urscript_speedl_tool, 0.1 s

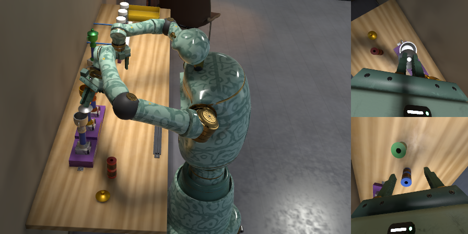R -197 1124 1734, 0 100 0, 87 0 50, 74. L -277 980 1243, -35 87 -35, -71 0 71, 14. Base. Camera 1259, 6 63 77, 100 -9 0

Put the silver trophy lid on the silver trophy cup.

speedl(in_tool([0.000, 0.000, 0.000, 0.00, 0.00, 0.00]), a=5) # right
rq_move(83) # right
speedl(in_tool([0.032, -0.004, 0.034, 0.00, 0.00, 0.00]), a=5) # left
rq_move(255) # left
set_base([0.000, 0.000, 0.00])
